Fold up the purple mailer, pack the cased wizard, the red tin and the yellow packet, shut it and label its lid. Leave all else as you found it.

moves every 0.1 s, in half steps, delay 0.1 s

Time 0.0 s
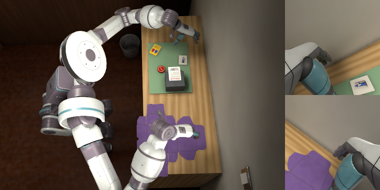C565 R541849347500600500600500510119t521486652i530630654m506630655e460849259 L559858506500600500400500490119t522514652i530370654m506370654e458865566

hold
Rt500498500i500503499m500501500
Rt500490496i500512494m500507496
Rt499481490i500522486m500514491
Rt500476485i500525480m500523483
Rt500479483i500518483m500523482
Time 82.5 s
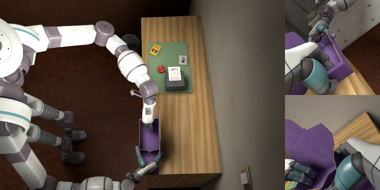C565 R495887339498522597600505500119t523490653i529631652m505629655e357870283 L497886381509600501502498600010t521456651i530427653m506426653e432820497

L499502504484500500500t502485495
L499504506476500501500i500510497
L499504508474500502500m501505499
L499504508474500502500t502485495i499512496
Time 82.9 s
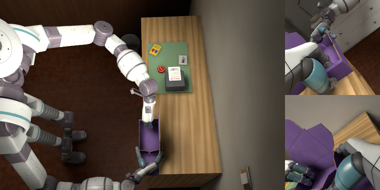C565 R495887338498522597600505501119t522490653i529631652m506629655e357870283 L497886381509599493502507600004t521453650i530428653m506428653e428823500

L499504506476500499500m501507498
L499504504
hold
L502504498508500501500
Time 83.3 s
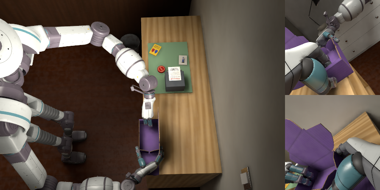C565 R495887339498522597600505501119t521490653i529631652m506629655e357870283 L496886382509597478502522598004t521452650i529428653m506427654e423829504

L501506494518500502500t503486495i500514495m500508496
L501506494524500501500
L499508494524500499500
L499512496520500499500
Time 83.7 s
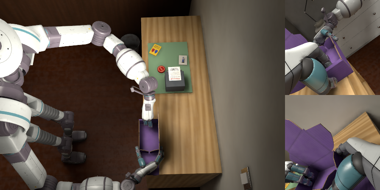C565 R495887339498522597600505500119t521491653i529631652m506629655e357870283 L496886382509599488502512599003t521452651i530429653m506428653e426825501

L499516496516500500500
L500522498514500502500
L500524498512500500500
L500524500508500501500t502482494i500511496m500505499
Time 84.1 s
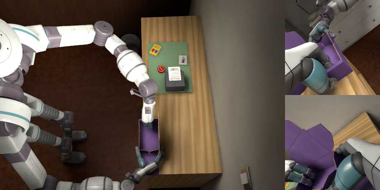C565 R495887339499522597600505500119t521491653i529631652m506630655e357870283 L496887381509600500502499600003t521454651i530430653m506429652e431821497

hold
L500524502
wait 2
Rt503514503i500497501m499488501 L500528502
L500534502
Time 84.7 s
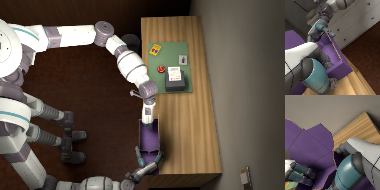C565 R495887339499522597600505500119t521491653i529631652m506630655e357871283 L496887381509600502502498600004t521454651i530430653m506430653e431821497

L500538502
L500536502
L500532502
L500534502
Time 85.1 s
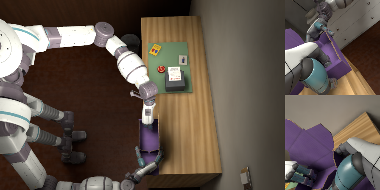C565 R495887339499522597600505500119t521491653i529631652m505630655e357871283 L496889381509600502502497600004t521454651i530430653m506430653e431822497

hold
L500530502
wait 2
L500520502
L500510502t502486496i499507498m500503499
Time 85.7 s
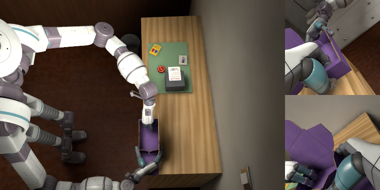C565 R495887339499522597600504500119t521491653i529631652m505630655e357871283 L496889381509600502502498600004t521454651i530431652m506430653e431822496

L500508502t501495499i500503499m500501500
Lt500501500i500500499m500500499
Li501500500m500499500
Lt500501500i500499500
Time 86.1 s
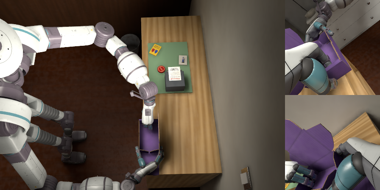C565 R495887339499522598600504500119t521491653i529631652m505630655e357871283 L496889381509600503502497600006t521456652i530429652m506429653e431822497

Lm500499500
Lt500503500i500497500m500497500
Lt500508500i500490501m500490500
Lt501510501i500486502m500490501
Lt501507501i500484503
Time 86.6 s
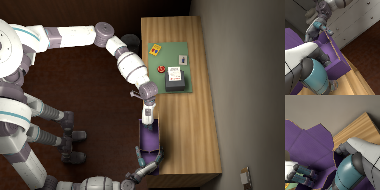C565 R495887339498522597600504501119t521491653i529631652m505630655e357871283 L496890381509600503502497600017t521461652i530426652m506422653e431822497

Li500484503m500497501
Li500485503
Lt500501501i500486503m500499501
L500510498502500500500i500487503
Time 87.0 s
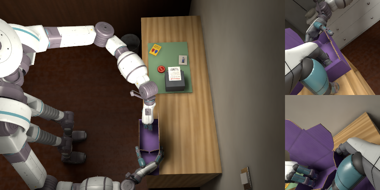C565 R495887339498522597600504501119t521491653i529631652m505630655e357871283 L496889381509600502502497600029t521467653i530418653m506418654e431822497

hold
hold
hold
hold
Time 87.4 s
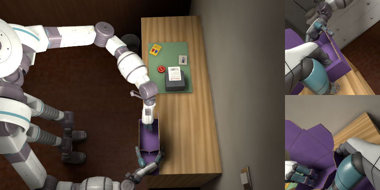C565 R495887338499522597600505500119t521491653i529631652m505630655e357871283 L496889381509600503502497600031t521467654i530414655m506417655e431821497

hold
Li501494502
L500508502502500498500
L498496502503500494500i501498501
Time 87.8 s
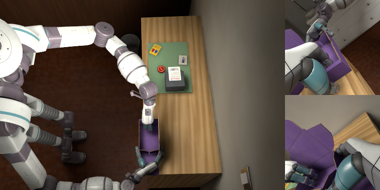C565 R495887338499522598600505500119t521491653i529631652m505630655e357871283 L496889381509600502502498600033t521467654i530411656m506417655e431822497

L496490501502500486500i500499500
L492490499503500475500i500501500
Rt499514503m501489501 L488494500502498467500i500505499m500501499
L486496498499498466500i500507499
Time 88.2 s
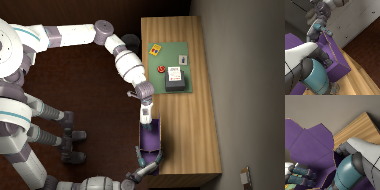C565 R496887339499522598600505500119t524491653i529631651m505629655e357871283 L496887381521598503502496600034t521467654i530410656m506416655e430821500

L488498500499500466500t500499500i500507499m500502500e476508530
L490498497499500466500e475512526
Rt497514503i501497501 L492500499498500472500m500501500e478514519
hold
